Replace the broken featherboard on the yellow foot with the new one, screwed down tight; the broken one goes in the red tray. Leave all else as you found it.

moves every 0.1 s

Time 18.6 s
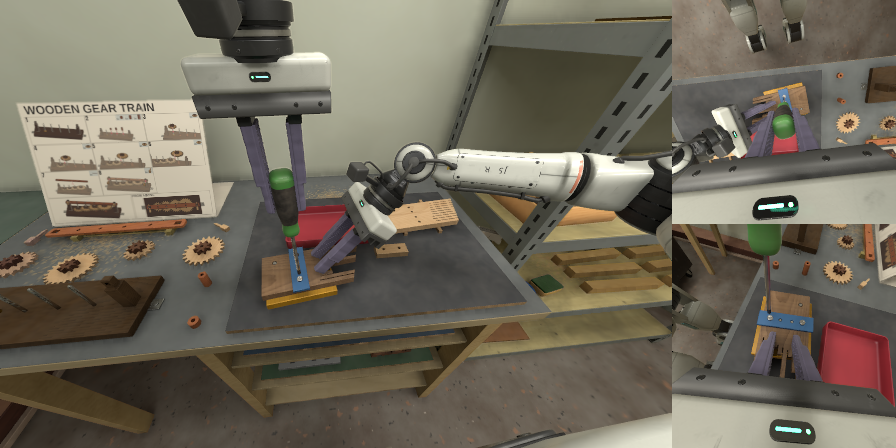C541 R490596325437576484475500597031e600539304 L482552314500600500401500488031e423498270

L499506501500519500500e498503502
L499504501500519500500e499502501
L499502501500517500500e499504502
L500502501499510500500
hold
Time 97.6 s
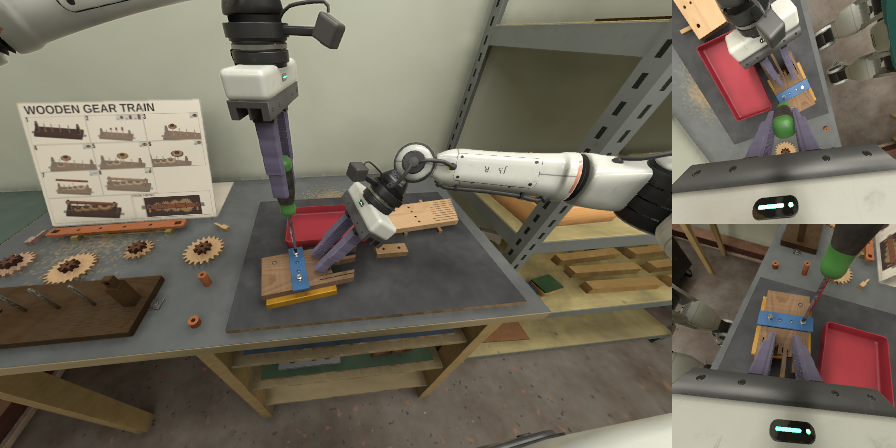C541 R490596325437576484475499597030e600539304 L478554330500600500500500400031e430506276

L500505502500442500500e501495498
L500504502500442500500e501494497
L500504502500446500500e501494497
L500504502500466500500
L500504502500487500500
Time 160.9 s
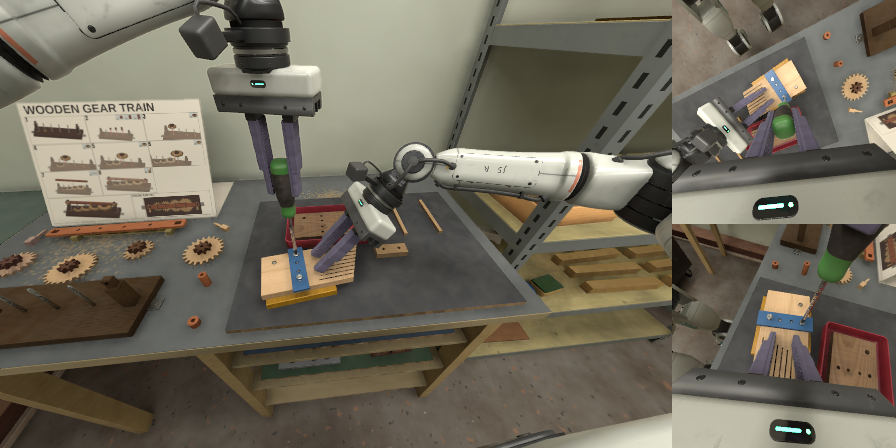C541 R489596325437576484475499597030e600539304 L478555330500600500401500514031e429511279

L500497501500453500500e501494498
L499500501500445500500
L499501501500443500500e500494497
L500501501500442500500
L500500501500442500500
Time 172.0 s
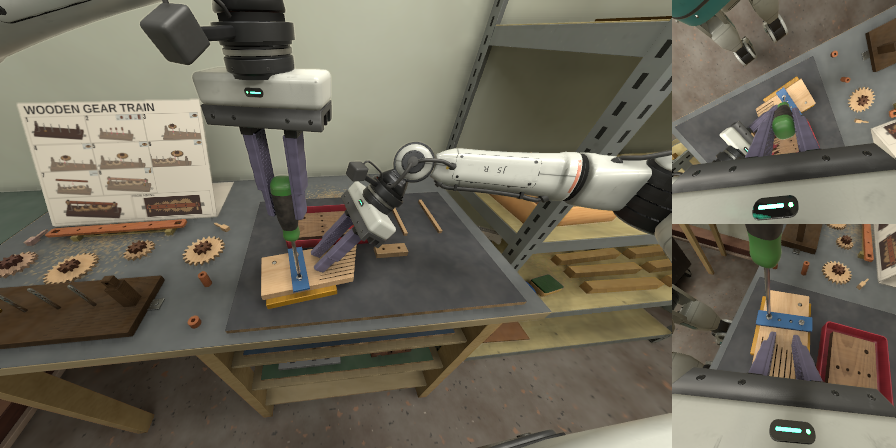C541 R490596325437576484475499597030e600539304 L482555314500600501402500519031e421508276

L501495501499491500500e503488494
L500495501499472500500e503482491
L500498502500452500500e501484491
L500500502501445500500
L499500501500444500500e501489493
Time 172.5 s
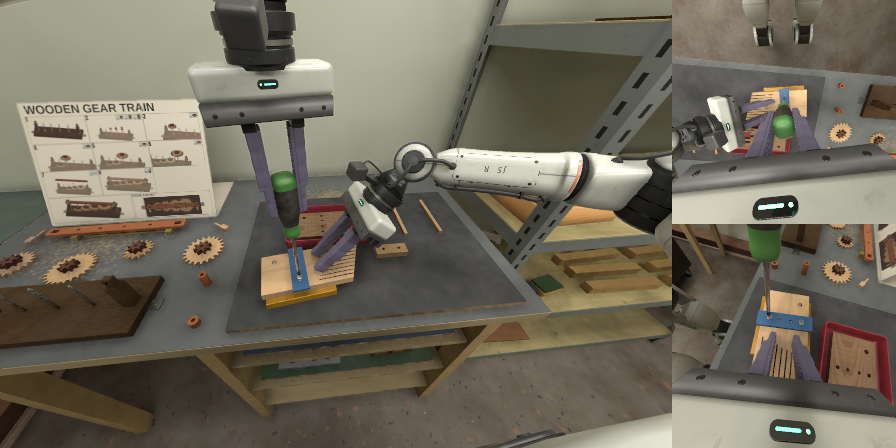C541 R489596325437576484475499597030e600539304 L482553314500600501410500457031e422502272

L499500501500443500500
L500500502500442500500e503488493
L500501501500443500500
L500501501500443500500e505487492
L500501502499443500500
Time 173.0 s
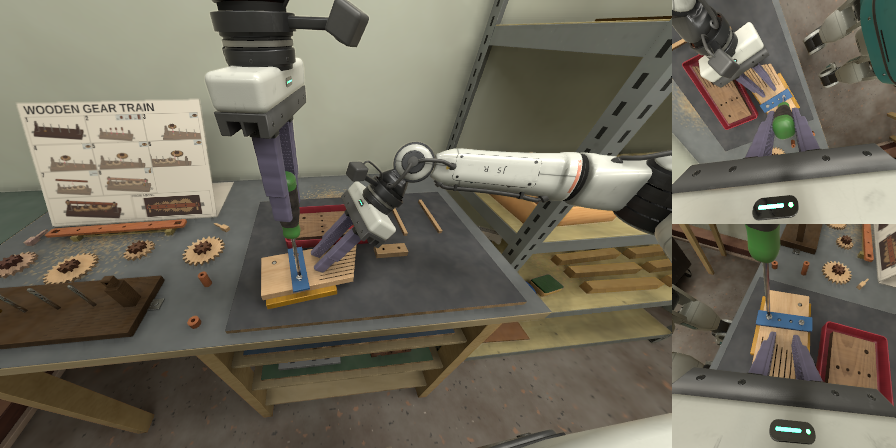C541 R490596325437576484475499597030e600539304 L482553314500600501497501400031e424495268

L500500502500443499500
L500501501500442500500
L499501501500442500500e506489492
L500501502500443500500
L500500502500443500500e509487490
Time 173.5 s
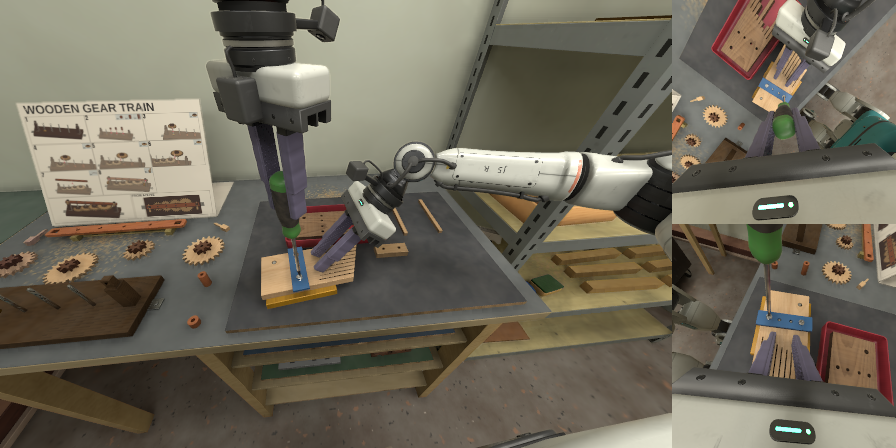C541 R489596325437576484475499597030e600539304 L482553315500600500588501453031e427489264

L499500502500443499500
L499500501500443499500
L499501501499443500500e503497497
L499501501499443500500e500501501
L500501501500443500500e499501501
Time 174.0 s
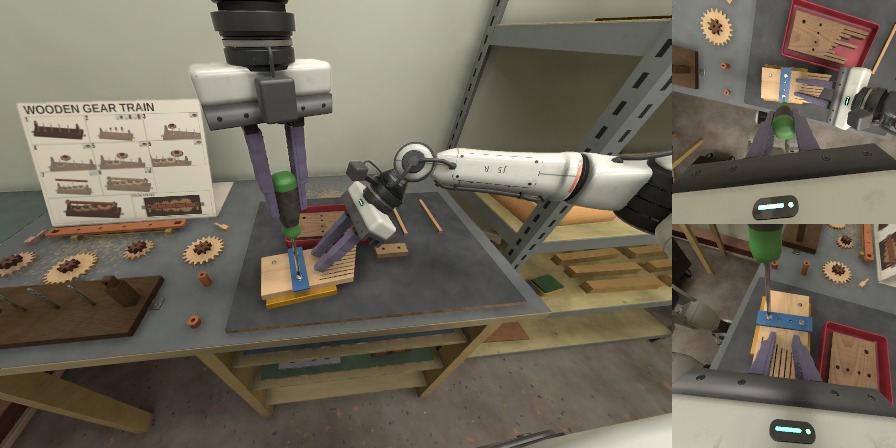C541 R489596325437576484475499597030e600539304 L482553315500600500582500557031e430486261

L500501501500443500500
L500505501500443500500e502498498
L500507501500446500500e500500499
L499506502500467500500
L499504501500489499500
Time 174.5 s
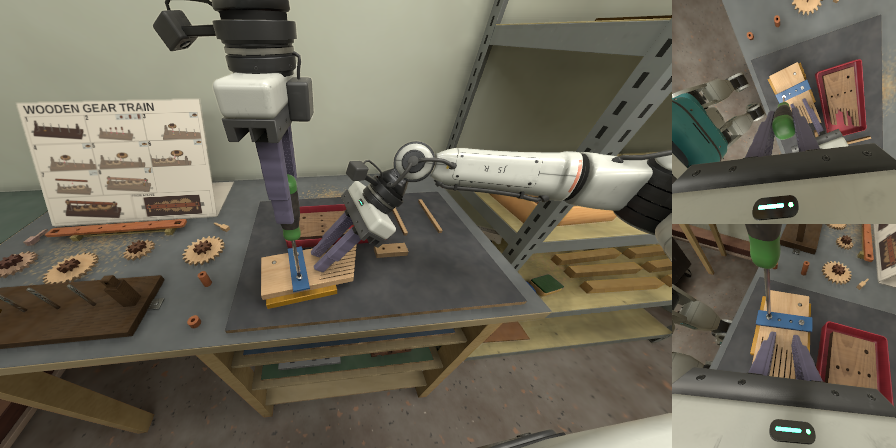C541 R490596325437576484475499597030e600539304 L482554315500600500502500600031e431485260

hold
hold
L500504502499525500500
L500504502499550500500e492512511
L500504502499558500500e490513511
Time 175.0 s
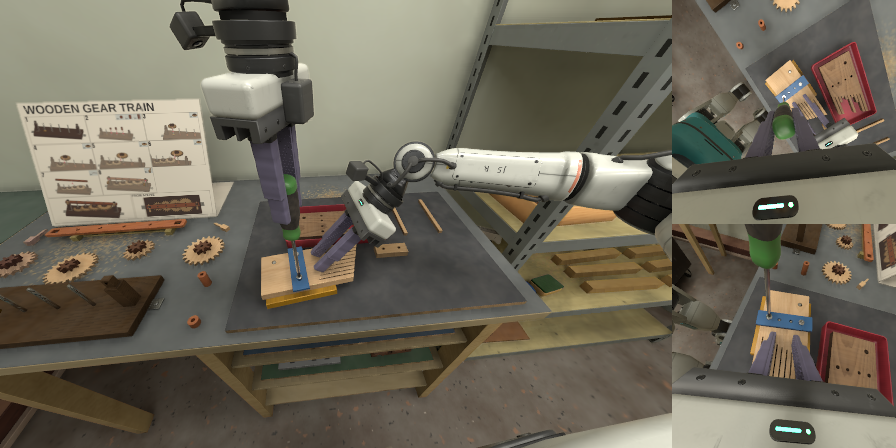C541 R489596325437576484475499597030e600539304 L482554315500600500536500593031e429487262

L500504501500559500500e490515511
L500504501500560499500e490515511
L500504502499560499500e492515511
L500504502499559500500e493515510
L500504502500559500500e493515510
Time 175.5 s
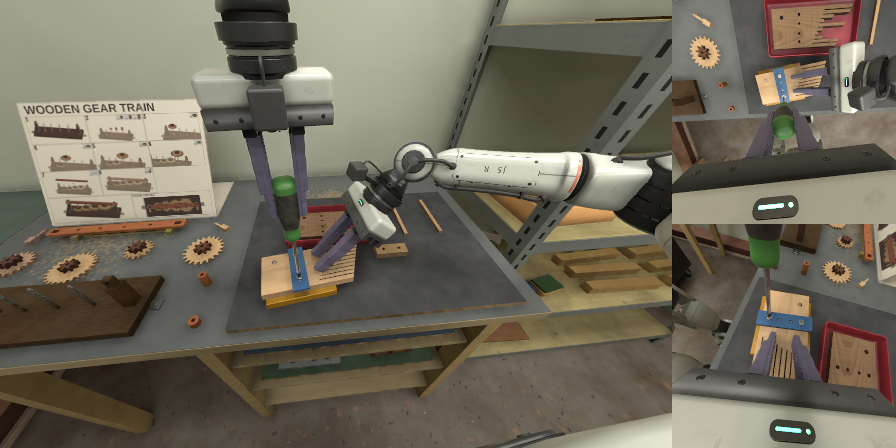C541 R489596325437576484475499597030e600539304 L482555314499600501600501509031e425494268

L500504502499559499500e493515509
L500504502499559499500e495514508
L500504501500560499500e495514508
L500504501500560499500e495514508
L500504502499559499500e496514508
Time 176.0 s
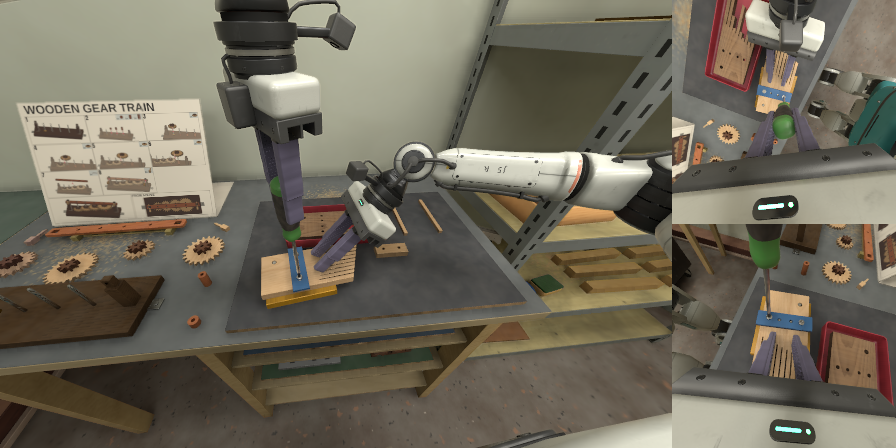C541 R490596325437576484475499597030e600539304 L482555314499600501552501414031e422501272

L500504502499559499500e497514507
L500504501500560499500e497513506
L500504501500560499500e497513506
L500504501499559499500e498513507
L500504501499559500500e499506503
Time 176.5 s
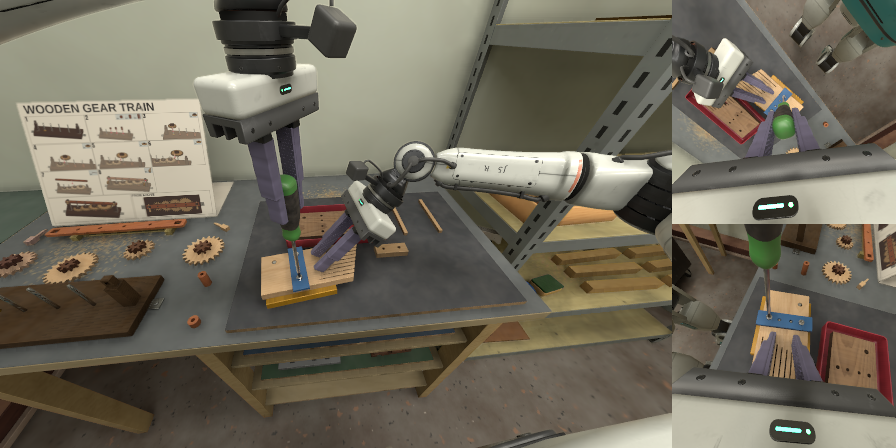C541 R490596325437576484475499597030e600539304 L482555314500600501446500416031e422507275

L500504501499559500500e499502501
L500504501499559499500e498503501
L500504501499560499500e498501500
L500504501499556500500e499503501
L500504501499535500500e499505502
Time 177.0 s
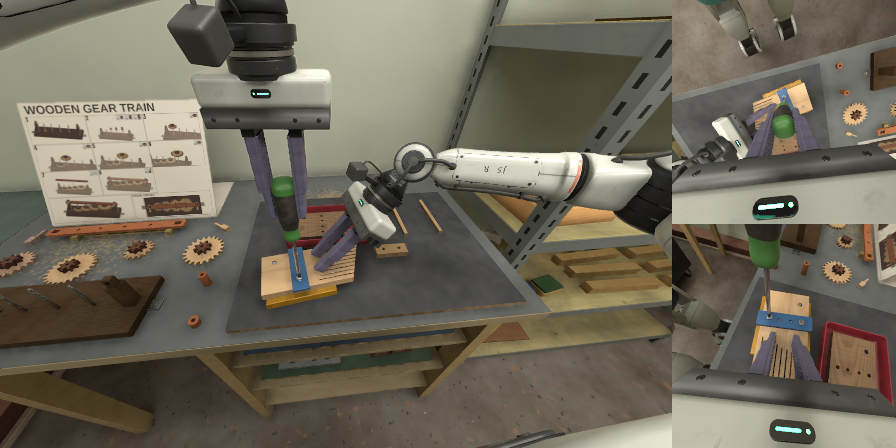C541 R490596325437576484475499597030e600539304 L482555314499600501400499509031e422507275

hold
L499504501499503499500
hold
L500504501
L500503501499500500500
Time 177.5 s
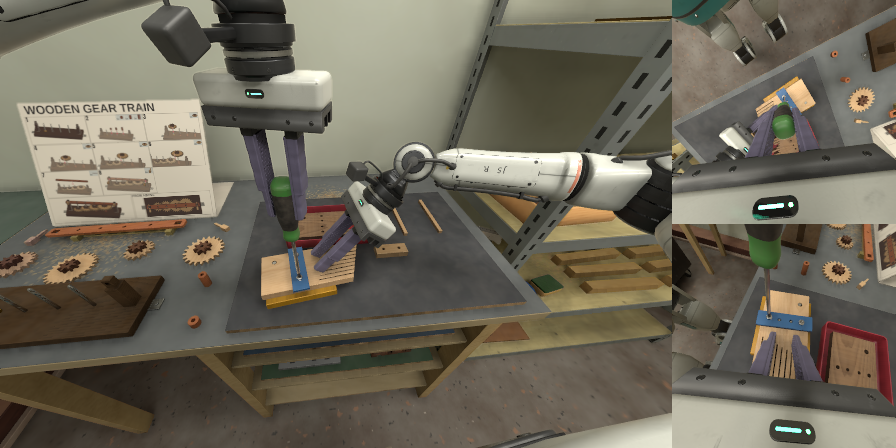C541 R490596325437576484475499597030e600539304 L482555314500600501402500519031e421508275

L500499501499498500500
L500495501499492499500
L500495501500472499500
L500498501500453500500e502489495
L500500501499445500500
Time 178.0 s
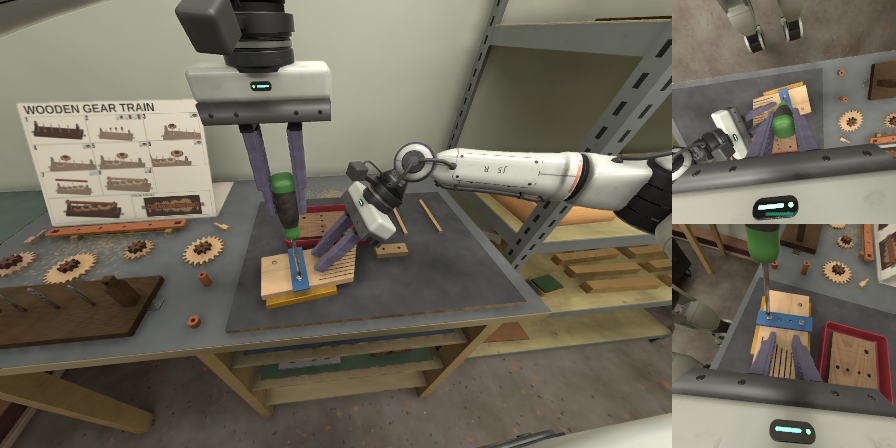C541 R490596325437576484475499597030e600539304 L482553314500600500402500478031e422505274

L500500502500443500500e502488494
L500501502500442500500
L500501501500442500500e502488493
L499501501500443500500
L500500502500443500500e504488493
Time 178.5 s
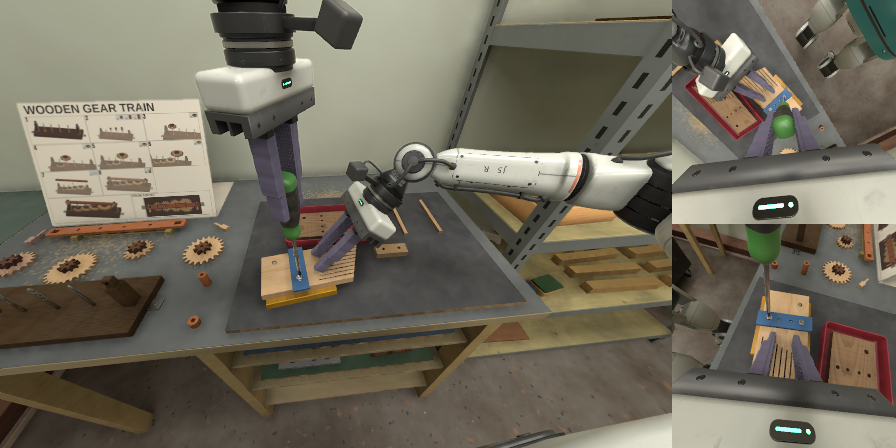C541 R489596325437576484475499597030e600539304 L482553314500600501476501403031e423499270

L500500502499443500500
L500500502499443500500e505487491
L499501501500443500500
L499501501500443500500e504488491
L500501501500443500500
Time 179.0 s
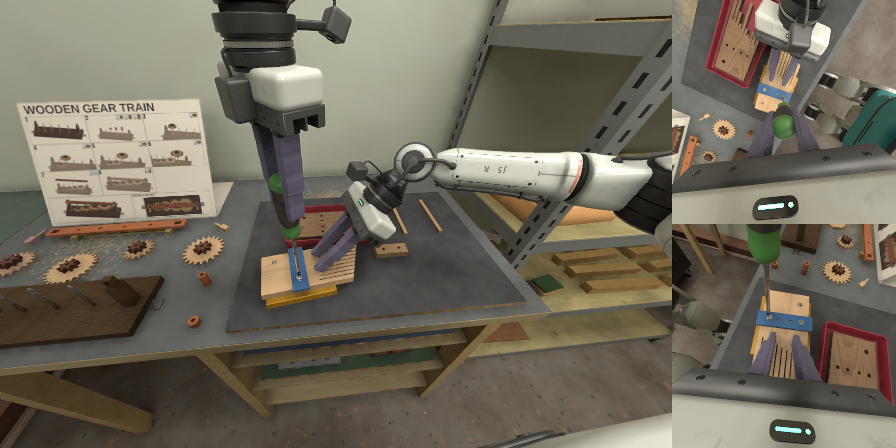C541 R490596325437576484475499597030e600539304 L482553314500600500575500434031e425492266

L500500502500442500500e507487490
L500501502500443500500
L500501501500443499500e509487489
L499501501500443499500e505491492
L499500501500443500500e502496497
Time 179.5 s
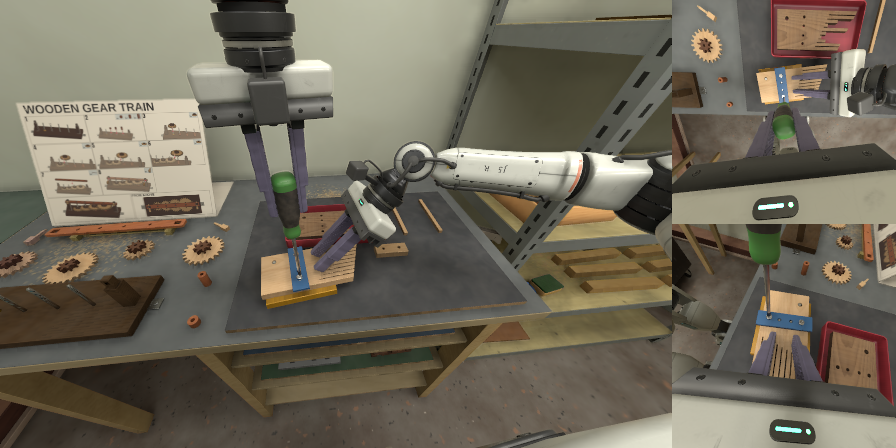C541 R489596325437576484475499597030e600539304 L482553314500600500593500538031e429486261

L499501502500443500500e501498499
L500501501500443500500e500501500
L500504501500442500500
L499507502500450499500e500500500
L500506501500492499500e493507507
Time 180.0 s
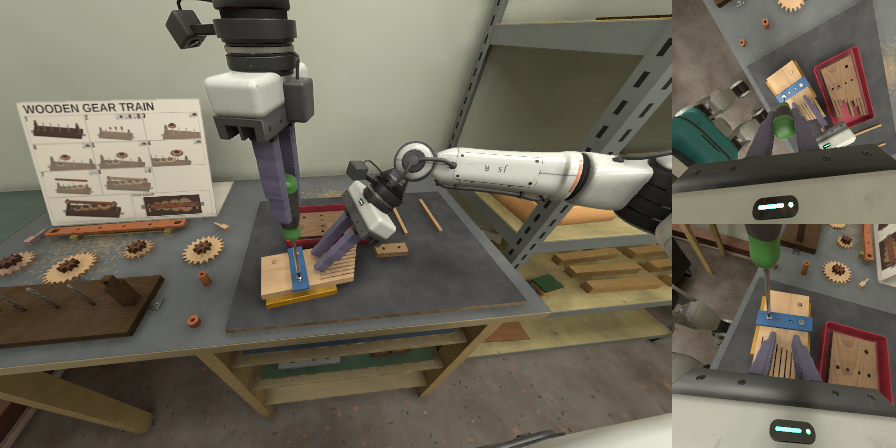C541 R489596325437576484475499597030e600539304 L482554315500600500513500599031e430485261

L500504501500536500500e489512511
L500504501500555500500e489515512
L499504502499559499500e490516511
L499504502499559499500e492515511
L500504502500559500500e492514510
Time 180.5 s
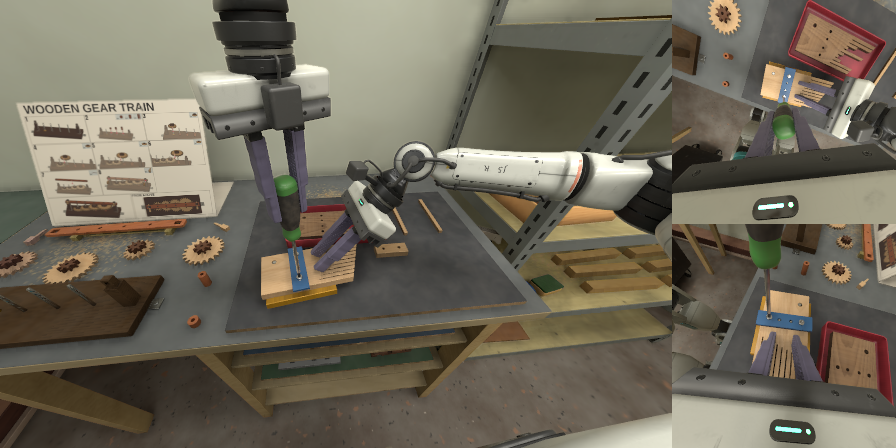C541 R490596325437576484475499597030e600539304 L482555315500600500586500551031e425492266

L500504502500560500500e494512508
L500504502499560500500e496511507
L500504502499559499500e495512507
L500504501500559499500e494513508
L500504501500559499500e494514508
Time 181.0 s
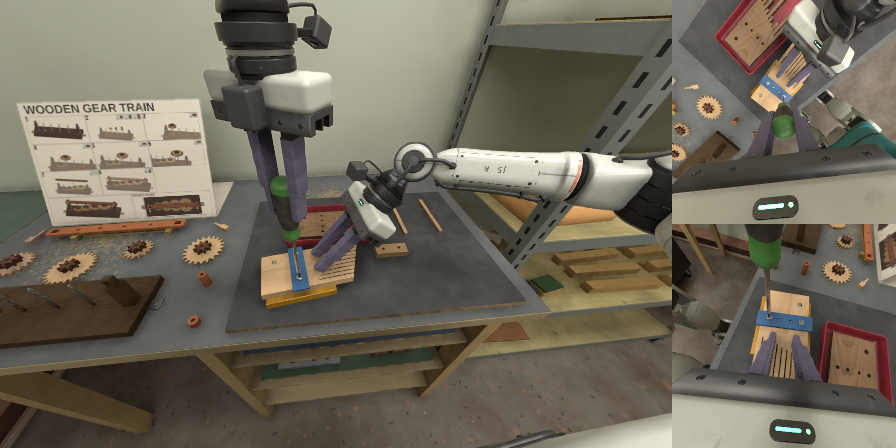C541 R490596325437576484475499597030e600539304 L482555314499600500584501445031e423498270

L500504502500560499500e496513508
L500504502499560499500e497514508
L501504501500559500500e497514508
L501504501500559499500e497513507
L500504501499560499500e497513506
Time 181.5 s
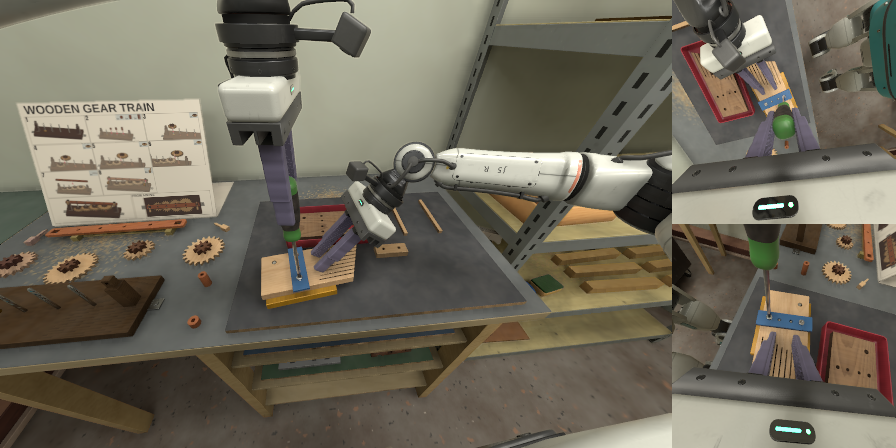C541 R489596325437576485475499597030e600539304 L482555314499600501488501401031e422504274

L500504501499560499500e497513506
L500504501499559499500e498510505
L500504501499559499500e498503501
L500504501499560499500e498504501
L500504501499560500500e499502501
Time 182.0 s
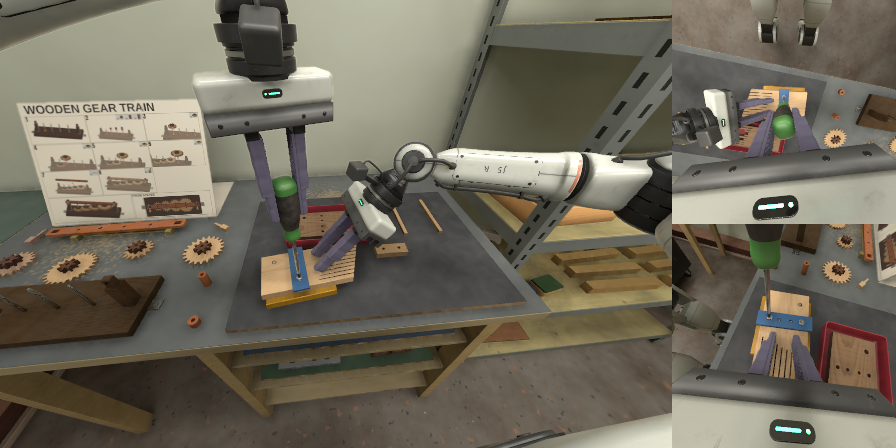C541 R489596325437576485475499597030e600539304 L482555314499600501406500467031e422507275

L500504501499555500500e499501500
L500504501499534499500e498502500
L500504501499513499500
hold
hold
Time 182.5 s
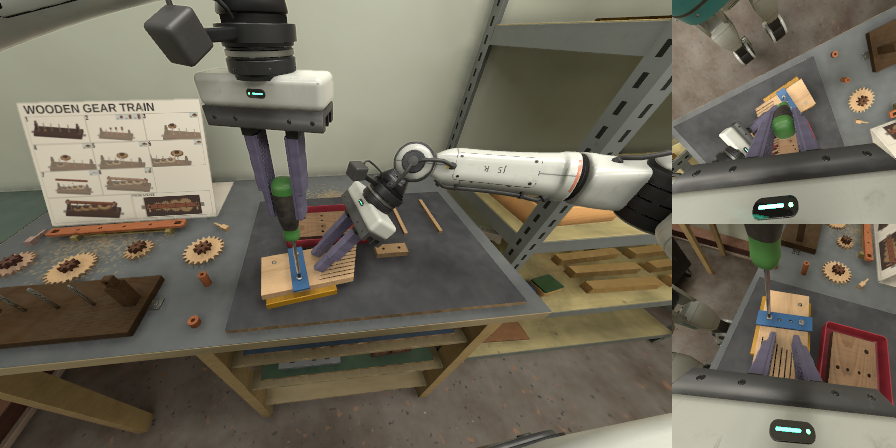C541 R490596325437576484475499597030e600539304 L482555314500600501402499519031e422507275

L500499501499498499500
L500495501499492499500
L500495501500473500500
L500498501500453500500e501490495
L500500501500444500500
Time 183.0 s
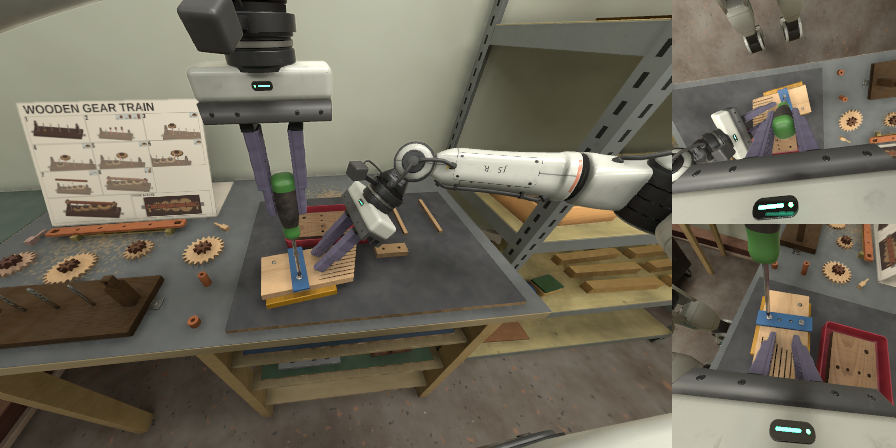C541 R489596325437576484475499597030e600539304 L482553314500600500402500478031e422505274

L500500501500442500500e501489494
L500501502500443500500
L500501502500443500500e502488493
L500501501499443500500
L500500501500443500500e503487492
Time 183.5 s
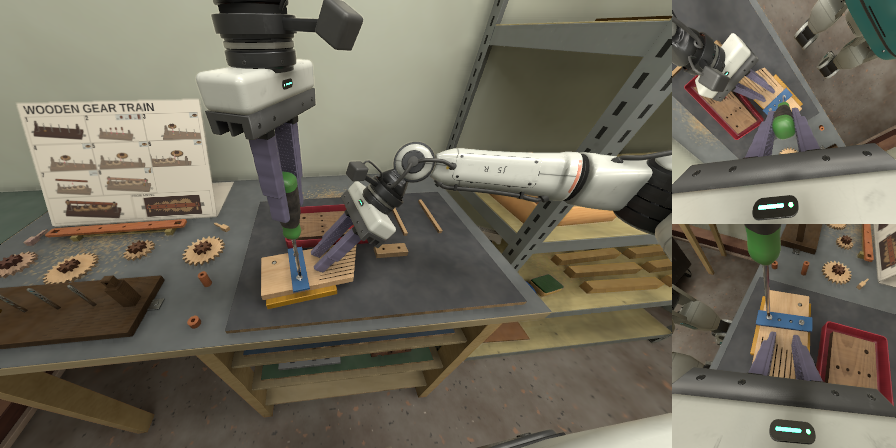C541 R489596325437576484475499597030e600539304 L483553314500600500475500403031e423499271

L499501502500443500500
L499501502500442500500e505487491
L500501502500442500500
L500500501500443500500e506487491
L499500501500443500500
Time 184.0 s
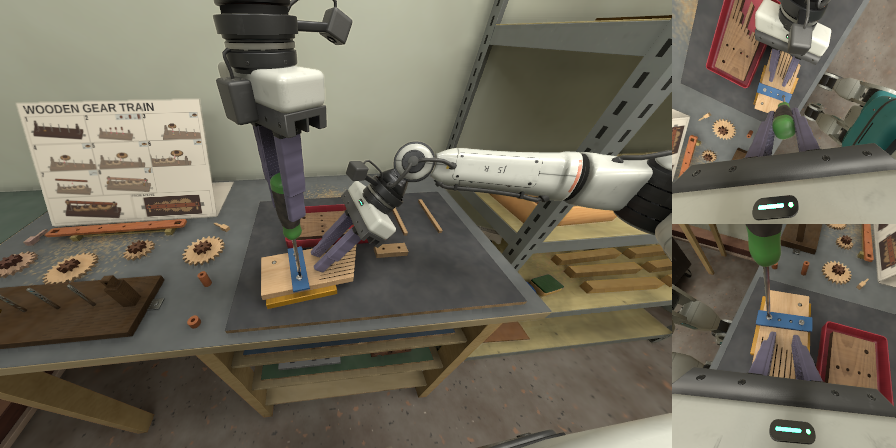C541 R489596325437576484475499597030e600539304 L483554314500600500576501435031e426492266

L499500502500443499500e507487490
L500501502500443499500
L500501501500443500500e510488490
L500501501500443500500e506492494
L499500501500443500500e500499500
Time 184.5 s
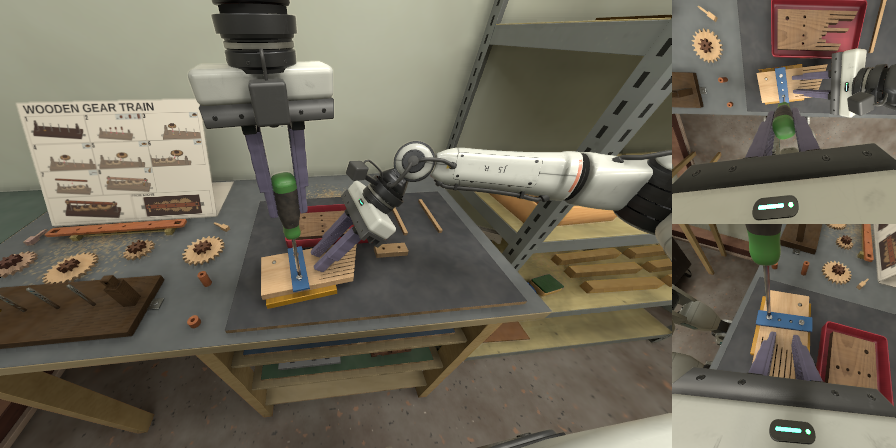C541 R489596325437576484475499597030e600539304 L482554315500600501593500538031e430486261

L499501501500443499500e498502502
L499501502500443499500
L500504502499442500500e502498498
L500507501499450500500e500500501
L499506501500492500500
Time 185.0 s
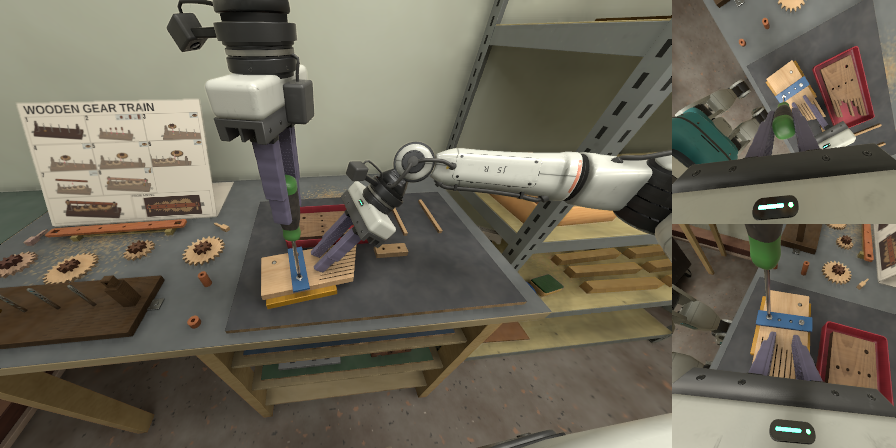C541 R489596325437576484475499597030e600539304 L482555315500600500513500599031e430485261

L500504501500536500500
L500504501500555500500e490515511
L500504502499559499500e490515510
L500504502499559499500e491515510
L500504502500559500500e492515511
